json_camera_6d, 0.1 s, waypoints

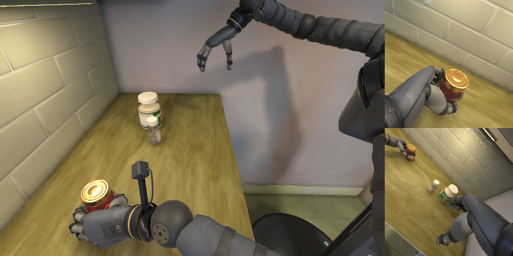R 87 -224 676, -1 82 57, -99 9 -14, 85, tips 15 -3 125, 21 97 126, 4 97 125, -13 97 122, -27 96 106. L -216 181 438, -46 1 89, 85 -30 44, 63, tips 11 -9 124, 22 -87 125, 4 -88 125, -13 -87 122, -28 -85 109. Camera 450, 1 -82 -57
{"right": {"position": [0.087, -0.224, 0.676], "rotation": [0.164, 0.566, -0.808, -0.986, 0.089, -0.138], "gripper": 0.085, "thumb": [0.015, -0.003, 0.125], "index": [0.021, 0.097, 0.126], "middle": [0.004, 0.097, 0.125], "ring": [-0.013, 0.097, 0.122], "little": [-0.027, 0.096, 0.106]}, "left": {"position": [-0.216, 0.181, 0.438], "rotation": [-0.271, -0.953, -0.133, 0.846, -0.302, 0.441], "gripper": 0.063, "thumb": [0.011, -0.009, 0.124], "index": [0.022, -0.087, 0.125], "middle": [0.004, -0.088, 0.125], "ring": [-0.013, -0.087, 0.122], "little": [-0.028, -0.085, 0.109]}}

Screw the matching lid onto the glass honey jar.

{"right": {"position": [0.087, -0.224, 0.676], "rotation": [0.156, 0.566, -0.810, -0.988, 0.079, -0.135], "gripper": 0.087, "thumb": [0.015, -0.003, 0.125], "index": [0.021, 0.097, 0.126], "middle": [0.004, 0.097, 0.126], "ring": [-0.013, 0.097, 0.122], "little": [-0.028, 0.098, 0.105]}, "left": {"position": [-0.215, 0.187, 0.442], "rotation": [-0.270, -0.954, -0.131, 0.845, -0.300, 0.443], "gripper": 0.050, "thumb": [0.011, -0.008, 0.124], "index": [0.023, -0.087, 0.126], "middle": [0.004, -0.089, 0.125], "ring": [-0.013, -0.088, 0.122], "little": [-0.028, -0.086, 0.109]}}
